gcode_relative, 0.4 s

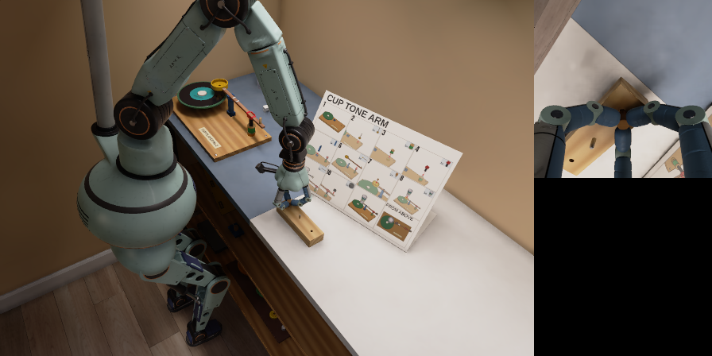R 254 -281 859, -1 1 -100, 98 21 -1, 9, tips 0 -12 132, 11 6 132, -11 6 132. Base. Camera -255 -906 1716, 41 60 -69, 84 -54 3

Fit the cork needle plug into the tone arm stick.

G91 G1 X5.0 Y14.4 Z66.6 A-0.5 B-1.8 C3.0 S0.0
